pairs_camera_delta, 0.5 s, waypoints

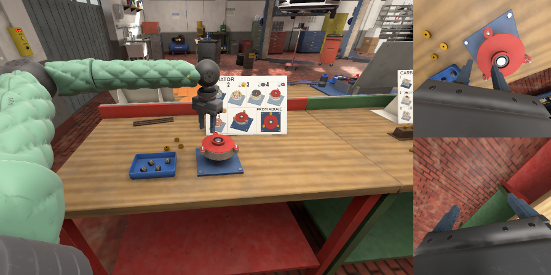R 787 158 267, 0 84 54, -86 -27 43, 110. L 2 -39 726, 0 84 54, 79 33 -52, 42. Head 31 32. Camera 504, -1 -84 -54

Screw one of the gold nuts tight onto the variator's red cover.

R: position x=-1 y=+0 z=-1 rotation rx=-0.1 ry=+0.1 rz=-0.1 | L: position x=-108 y=+36 z=+92 rotation rx=-0.1 ry=+18.6 rz=+11.7 | head pan=-0.1 tilt=+0.0
